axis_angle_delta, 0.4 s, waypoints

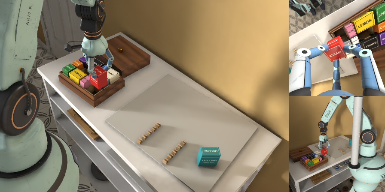R 366 194 164, 1 -1 -100, 81 59 1, 45, tips 0 -34 146, 22 13 145, -28 15 146. Base. Camera -69 -485 824, 51 49 -71, 73 -68 5

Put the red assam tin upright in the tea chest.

position: -1.2 1.8 -1.1; rotation: 0.63 0.69 0.36 0.9; gripper: 3.0; thumb: 0.0 1.3 -0.5; index: -0.7 -0.5 -0.3; middle: 1.4 -1.4 -0.6
base: 0.0 0.0 0.0
